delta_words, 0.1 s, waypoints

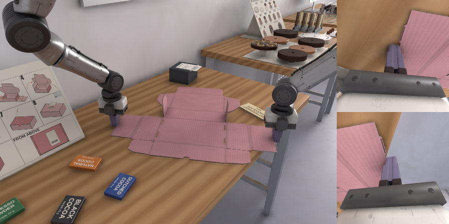R 369 539 765, 1 100 0, 98 -1 -19, 0. L -212 539 875, 0 100 0, 98 0 -19, 0. Base. Camera 1351, -1 49 87, 100 1 0

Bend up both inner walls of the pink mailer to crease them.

R left 9 up 17 away 2 tipleft 1 L right 2 up 17 near 1 tipaway 0 open 1 B500500500
